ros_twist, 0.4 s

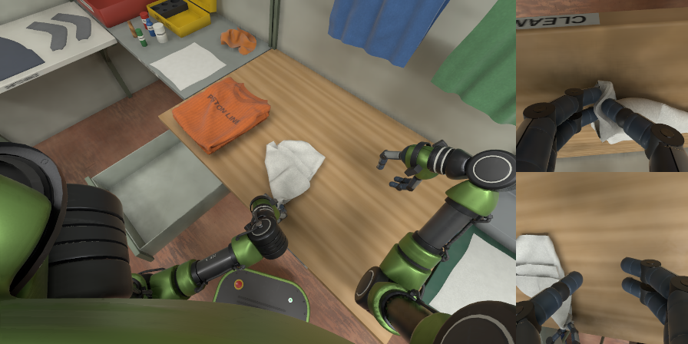R 499 -259 993, 21 17 -96, -51 -82 -26, 39, tips 0 -29 145, 12 27 146, -12 28 147. L 381 29 839, 48 -24 -84, 60 79 12, 0, tips 0 8 144, 12 -9 146, -12 -9 146. Base. Head 15 60. Camera 96 17 1557, 48 13 -87, 26 -97 0

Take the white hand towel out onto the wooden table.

right_twist: {linear: {x: 0.000, y: -0.001, z: -0.001}, angular: {x: 0.00, y: 0.00, z: 0.00}}
right_gripper: {position: 0.039}
right_thumb: {thumb_x: 0.000, thumb_y: 0.000, thumb_z: 0.000}
right_index: {index_x: 0.000, index_y: 0.000, index_z: 0.000}
right_middle: {middle_x: 0.000, middle_y: 0.000, middle_z: 0.000}
left_twist: {linear: {x: -0.003, y: -0.002, z: -0.002}, angular: {x: 0.00, y: 0.00, z: 0.00}}
left_gripper: {position: 0.000}
left_thumb: {thumb_x: 0.000, thumb_y: 0.000, thumb_z: 0.000}
left_index: {index_x: 0.000, index_y: 0.000, index_z: 0.000}
left_middle: {middle_x: 0.000, middle_y: 0.000, middle_z: 0.000}
cmd_vel: {linear: {x: 0.000, y: 0.000}, angular: {z: 0.000}}
head: {pan: 0.00, tilt: 0.00}
